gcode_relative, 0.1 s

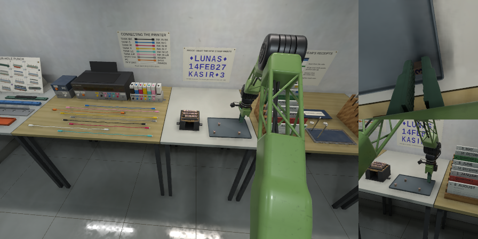R 963 -164 10, 0 0 -100, 100 2 0, 13. Base. Camera 25 201 794, 76 5 -64, 7 -100 0

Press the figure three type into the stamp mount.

G91 G1 X0.1 Y0.1 Z1.1 A0.0 B0.0 C0.0 S0.0
